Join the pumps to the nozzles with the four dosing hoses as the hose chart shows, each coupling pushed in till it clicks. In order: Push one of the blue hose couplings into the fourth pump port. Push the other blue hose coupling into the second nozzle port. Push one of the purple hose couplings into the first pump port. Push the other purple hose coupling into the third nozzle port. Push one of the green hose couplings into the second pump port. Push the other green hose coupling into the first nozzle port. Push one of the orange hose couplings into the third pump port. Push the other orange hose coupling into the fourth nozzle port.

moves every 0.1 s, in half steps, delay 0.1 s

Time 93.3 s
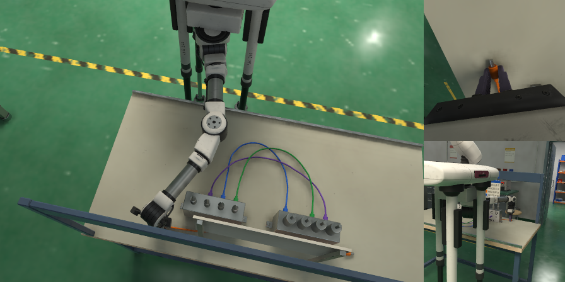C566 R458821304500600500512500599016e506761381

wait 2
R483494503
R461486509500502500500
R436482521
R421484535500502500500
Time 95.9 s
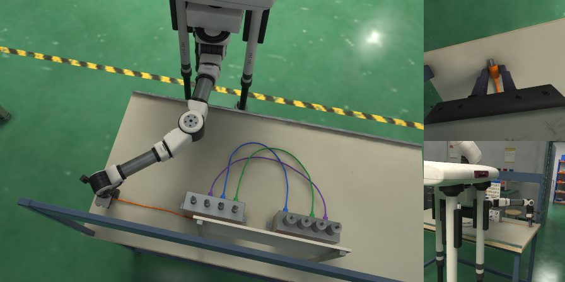C566 R405821331484599503519500598027e487763382

R497500501509500535500
R498500499508500536500
R498500499508498536500
R500502500508498536500
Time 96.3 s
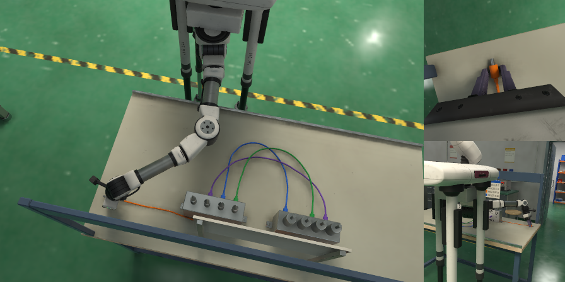C566 R405820331459591508520500598027e500770381

R500502500507500534500
R500504500507500529500
R500504500506500520500
R501504498503500512473
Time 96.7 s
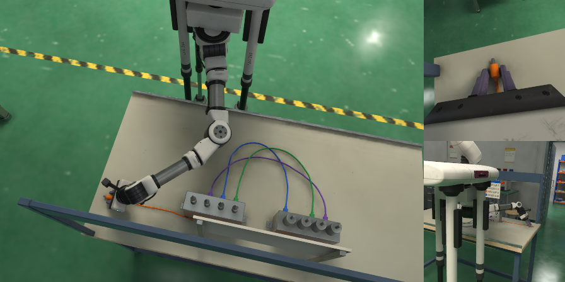C566 R405820331438577512519500598027e509780383

R500506500501500507500
R500506500
R500506500501500498500
hold
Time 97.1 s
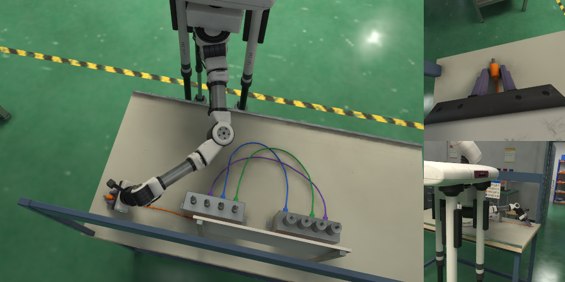C566 R405820331432572513519501598027e511784384

hold
R499506502
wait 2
R490488507
R481468513
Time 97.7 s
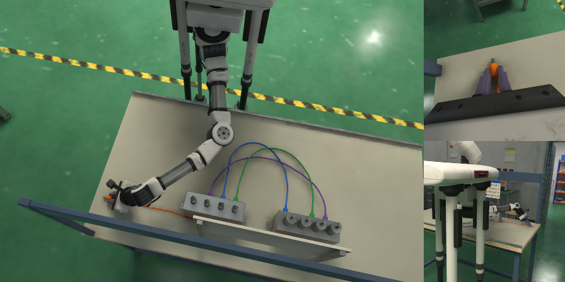C566 R405820331432573513519501598016e511783384

R467438520500498500500
R459424528500496500500
R447422540500496500500
R435432552502494501500
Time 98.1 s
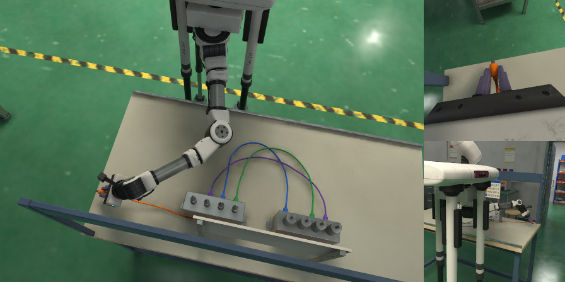C566 R398809335433573512518500598016e509777382

R429440560502494501500
R430444563499494502500
R429444565499494502500
R429446565502494501500
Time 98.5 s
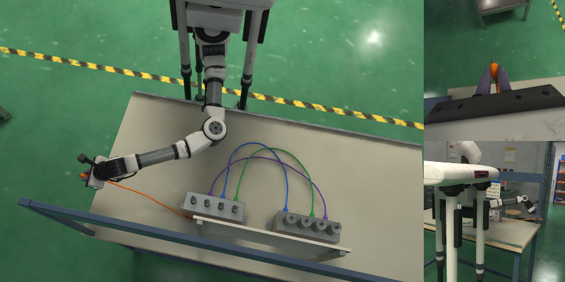C566 R384795347432573509513500599016e503769381

R431448570502494501500
R434450573499494502500
R441452579499494502500e461468504
R445454583500494500500
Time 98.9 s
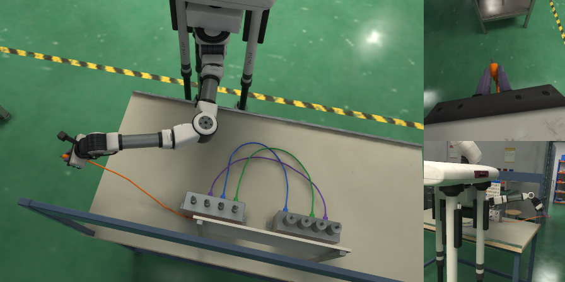C566 R368784362431572506508500600016e494760381

R451454585502494501500
R455454590502494501500
R462458595500494500500
R465462596500494500500
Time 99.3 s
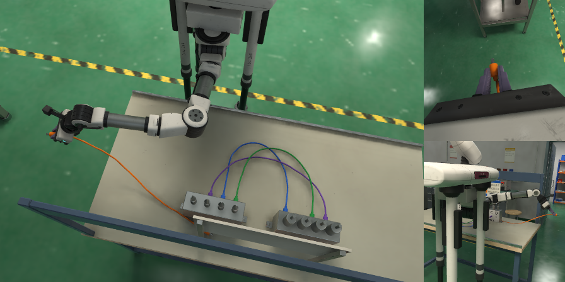C566 R357774381430572503503499600016e486752383

R469462598499494502500
R473464600499494502500
R476464601500496500500
R477466599502496501500
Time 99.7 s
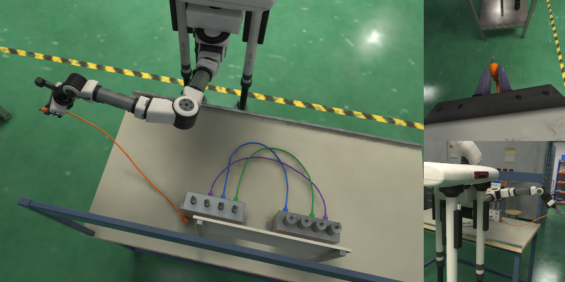C566 R350766402430571499498500600016e479742387

R479468596502494501500
R481470586500494500500
R484476565
R489486543500498500500
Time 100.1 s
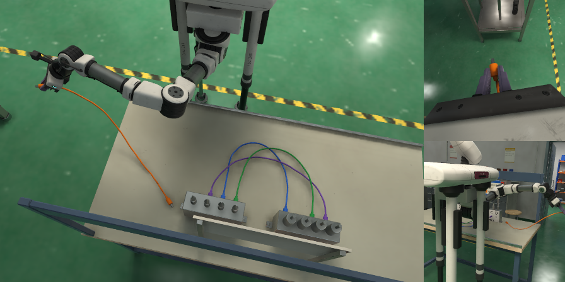C566 R346759422429571496494500600016e470733393

R495494520
hold
hold
hold
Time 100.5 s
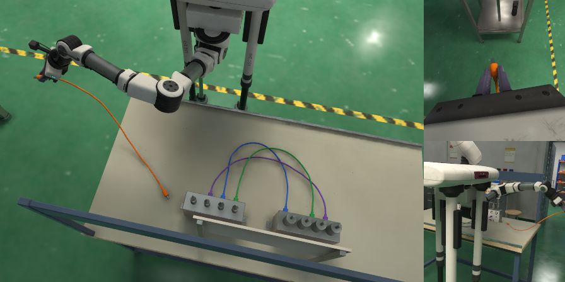C566 R344756428429570495493500600016e467731395

B497502500
B489507500
B478514500
B467521500
B459527500
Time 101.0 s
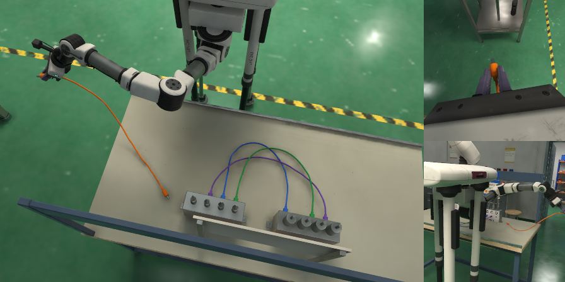C566 R348757431429571496493500600016e471731399

B452531499
B449534499
B448534499
B449533500
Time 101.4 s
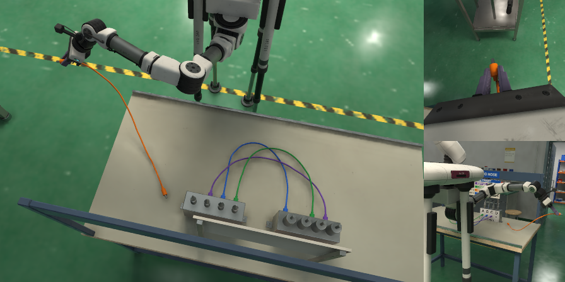C566 R364757449429570495493500600016e487731416

B454530500
B461526500
B470519499
B480512500
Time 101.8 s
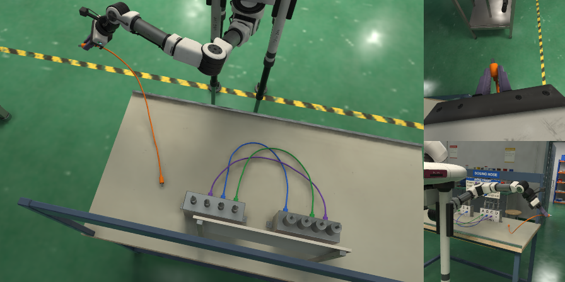C566 R381756467429570495493500600016e504731433

B492505500
hold
hold
hold
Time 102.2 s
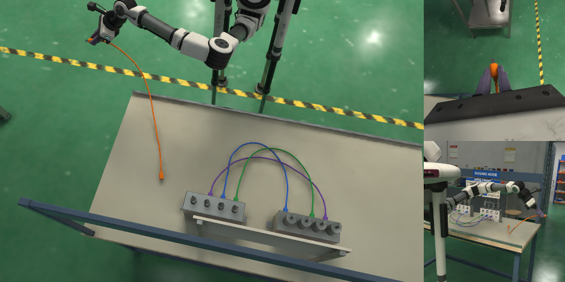C566 R385756471429570495494500600016e508731438

hold
hold
hold
hold
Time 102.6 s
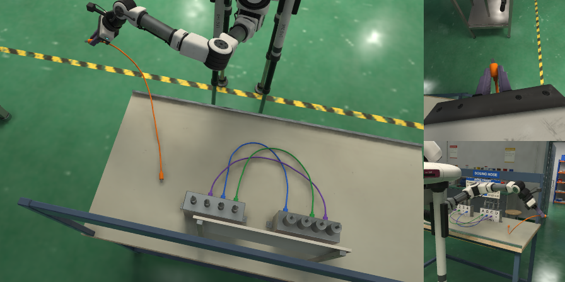C566 R385757471429570495494500600016e508731438

hold
R515500487500498500500
R533500471500494500500
R554500454500490500500
R568500441500488500500
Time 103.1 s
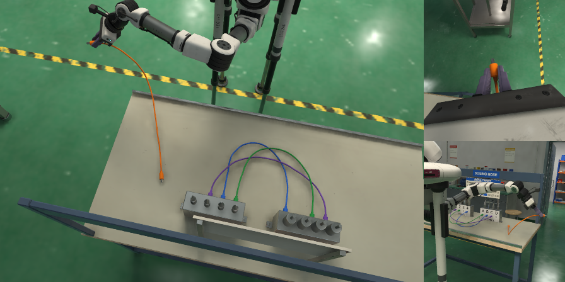C566 R388757468429570494492500600016e511730436

R577500432501486498500
R581502427501484498500
R581502427501484498500
R583502428501486498500
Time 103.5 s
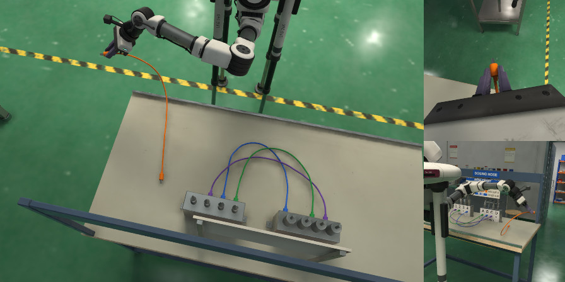C566 R404757454430570487481500598016e529730431

R583502428498486499500
R584502426498484499500
R581500427501484498500
R581502427501484498500
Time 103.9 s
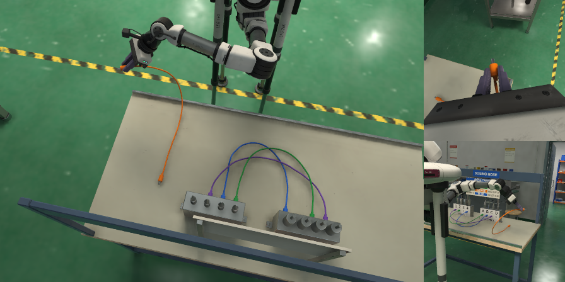C566 R423757438432570479470500595016e548731429

R582502425500484500500
R584502426500484500500
R584502426501484498500
R581502427501486498500
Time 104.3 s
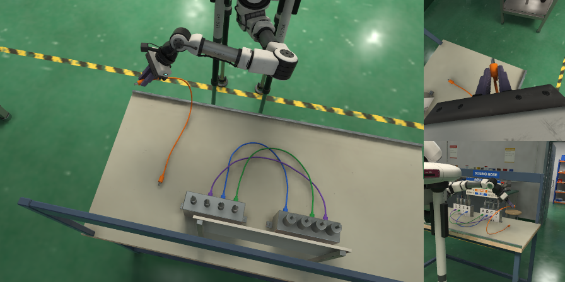C566 R441758422435571471459500591016e567735430

R581502427500486500500
R584502426498484499500
R584502426499484497500
R583502428501484498500
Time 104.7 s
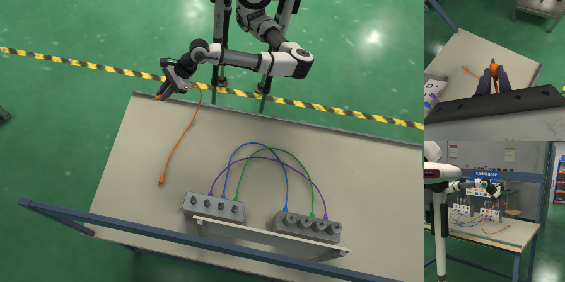C566 R459758406439571464449500586016e582739435

R584502426500484500500
R584502426500484500500
R584502426500484500500
R583502428500484500500
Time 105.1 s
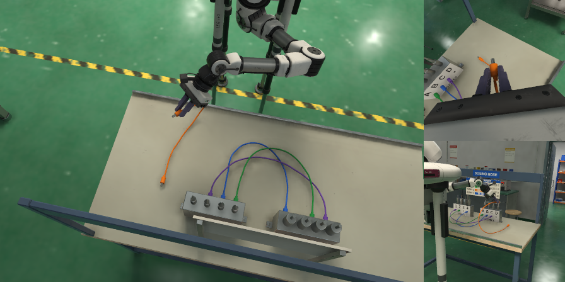C566 R477758390444571458439500580016e593742440

R585504429500484500500
R587506429501484498500
R589512435499484497500
R590520442498484499500
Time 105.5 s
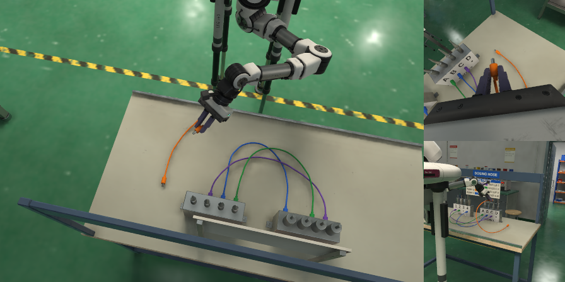C566 R496759375450572452431499572016e601745445

R593530450500484500500
R594538457500484500500
R594542461500484500500
R593544463501484498500
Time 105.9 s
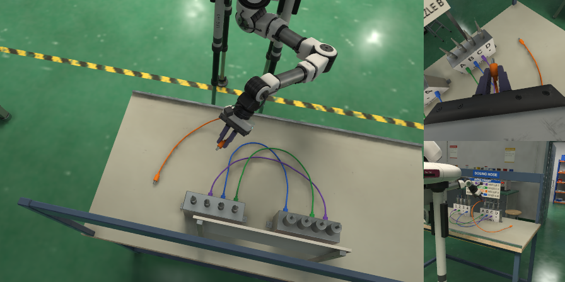C566 R516766364456572446423500563016e608751450

R594546466501484498500
R594546466500484500500
R594546466500484500500
R594546466500484500500
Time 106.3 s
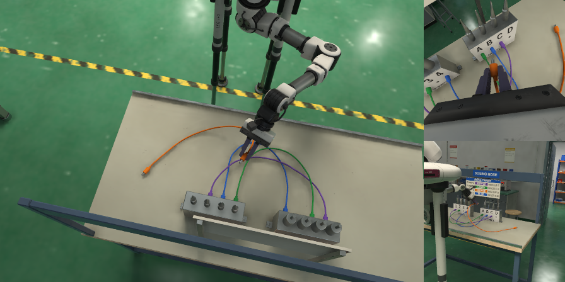C566 R537775356463572441416500554016e615757457

R594546466500484500500
R594546466501484498500
R595546464501484498500
R594546466500484500500
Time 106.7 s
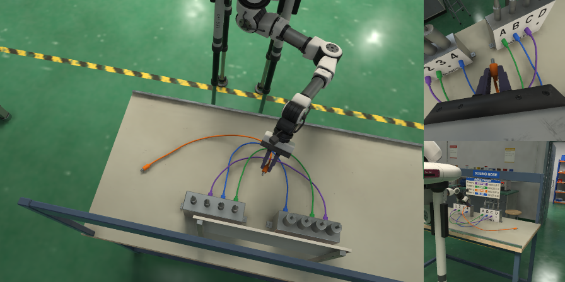C566 R557785349470572438410500544016e619763462

R596546467500484500500
R594546466500486500500
R591548460500484500500
R584550455501482498500
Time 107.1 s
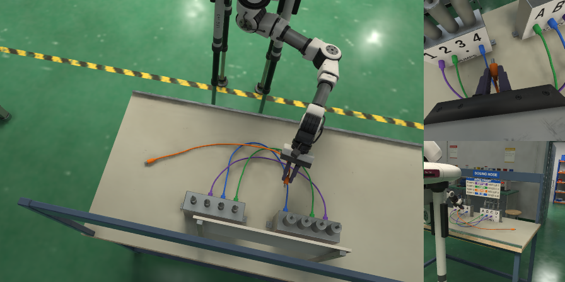C566 R578795341477572435406500533016e620768464

R556548444501484498500
R527542435500486500500
R504530443500490500500
R495520458
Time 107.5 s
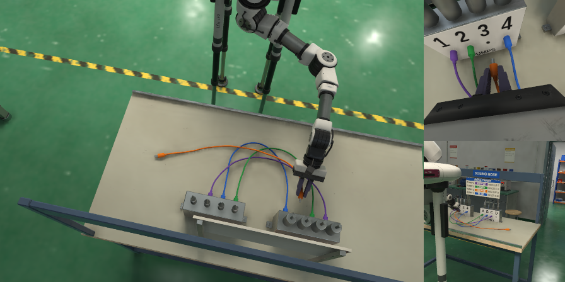C566 R591805330484573433402499522016e615772457

R495508478
hold
hold
hold
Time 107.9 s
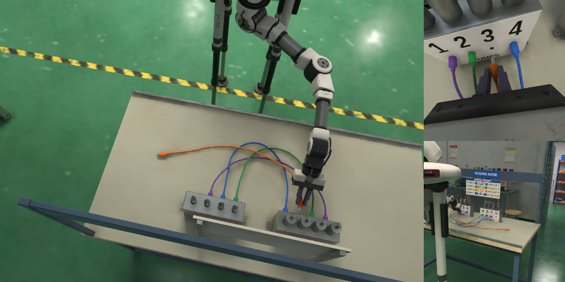C566 R591808324486573433402500520016e611772453

hold
hold
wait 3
R498500499
hold
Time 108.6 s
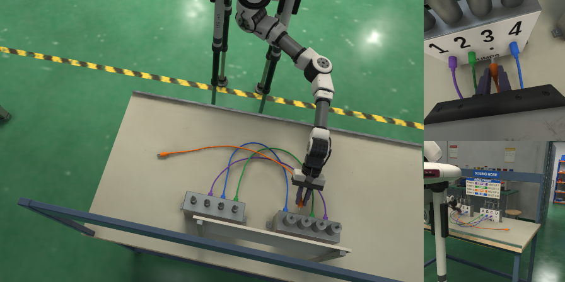C566 R590808324486573433402500520016e611772453

hold
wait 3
R496502489
R492504479
R492504474
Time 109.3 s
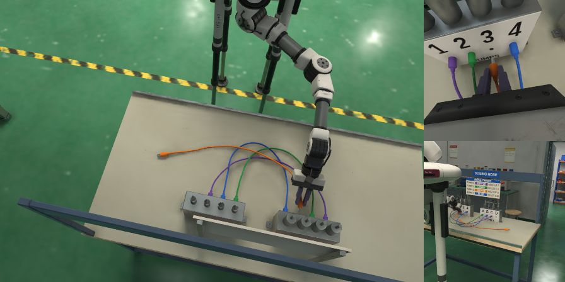C566 R590808323486573433402500520016e610772452

R495502478
R496500480
R497500483
R498500486
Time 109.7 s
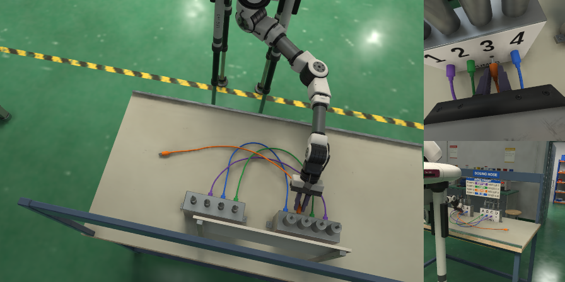C566 R588808318486573433402500520016e605772447

R497500488
hold
hold
R498502495498500499500
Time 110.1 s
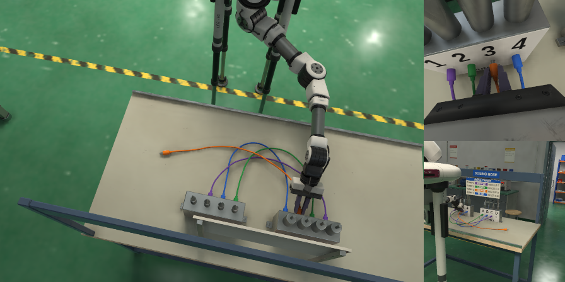C566 R588808316486573433402500520016e603771445

hold
hold
hold
R497502492
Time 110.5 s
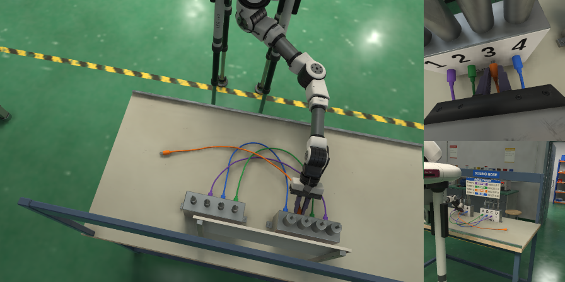C566 R588808316486572432402500520016e603772445

R496502485
R494502480
R495502478
R494504480
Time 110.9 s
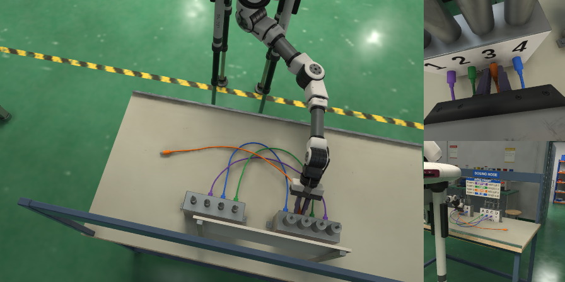C566 R588808315486573433402500520016e601771444

R497502488
R498502495
R499502502
R500502504
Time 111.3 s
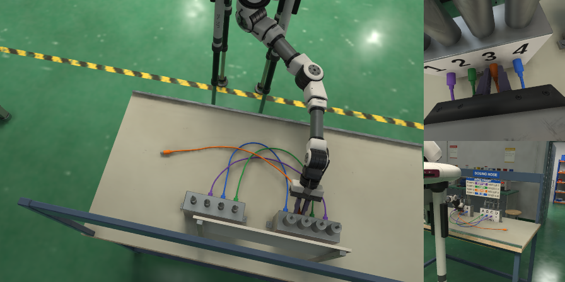C566 R588808314486573433402500520016e601771443

hold
hold
R499502502502500501518
R500502500
hold
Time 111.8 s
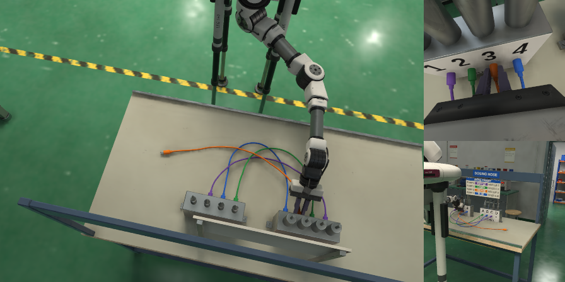C566 R588808314487572432402500520016e601771444

R500502500
hold
R500498500
hold
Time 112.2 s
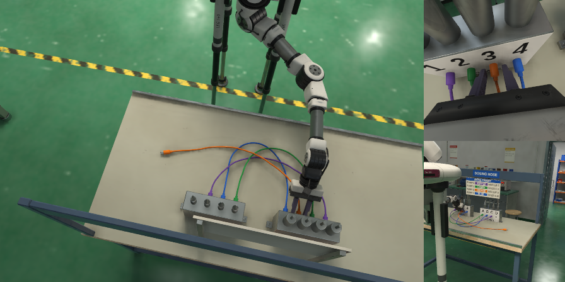C566 R588809314486572432402500520034e601771444

hold
hold
hold
R502486514
R506468531
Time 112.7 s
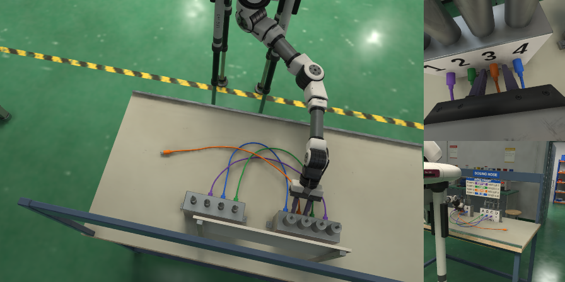C566 R588808314486572432402500520034e601771443

R503450552
R490444566
R461456572500502500500
R430474572e536494542
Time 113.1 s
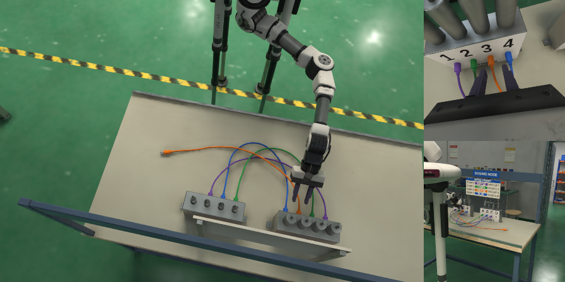C566 R587798326487572432402500519034e611767452

R412492568500504500500
R404498562500508500500
R402502561502516501500
R400502562502522501500
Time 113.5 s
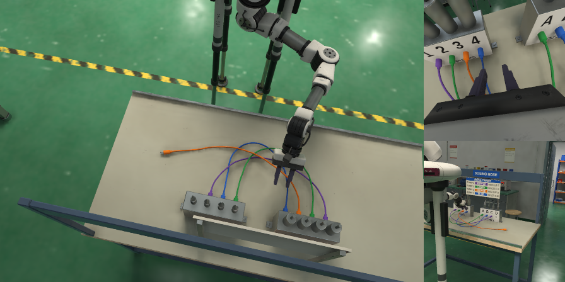C566 R568796340484572432403501524034e617767459

R400502562499528502500
R400502562499534502500
R400502562499536502500
R400502562499536502500
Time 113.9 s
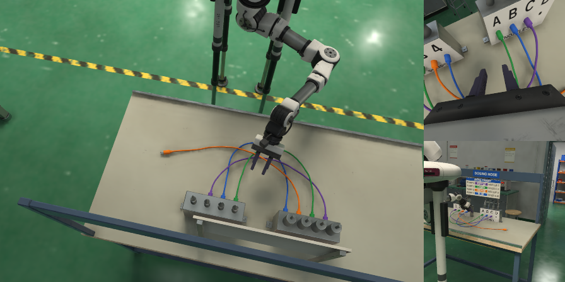C566 R547797354470572437410500544034e618768461

R399502564499536502500
R399500564499536502500
R401500563497536501500
R403502564499536502500
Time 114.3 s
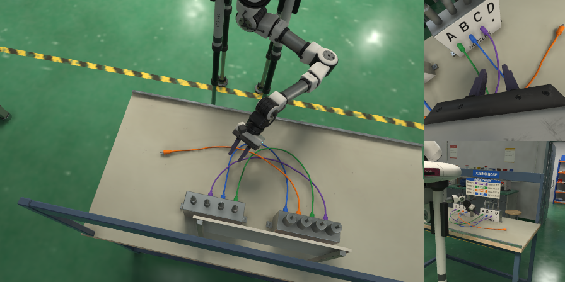C566 R525797367454571447425500566034e617770460

R402502566499534502500
R401502563499534502500
R399504558499536502500
R398508551499538502500
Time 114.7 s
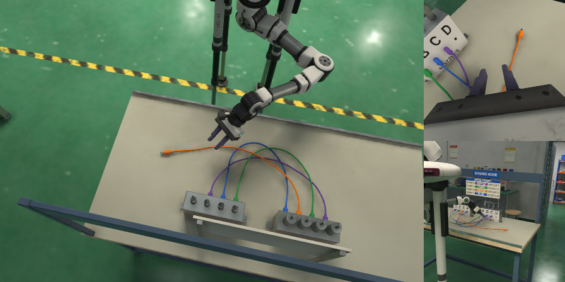C566 R504798381441570460444500583034e613772455

R397516533499538502500
R398526511499538502500
R406532490499534502500
R418532476499530502500
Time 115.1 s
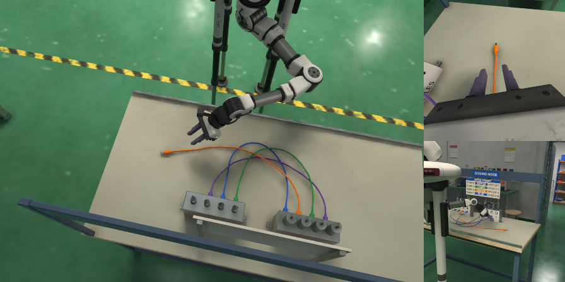C566 R481802386431569478470500595034e601775444

R440526477499522502500
R461518485500514500500
R482508492500506500500
R495502498
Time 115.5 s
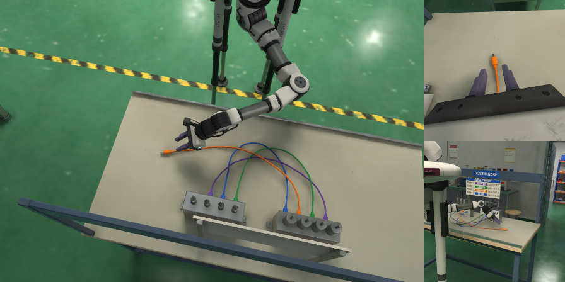C566 R469807382428569489485500599034e588779436

hold
hold
hold
R487510499
R471522496
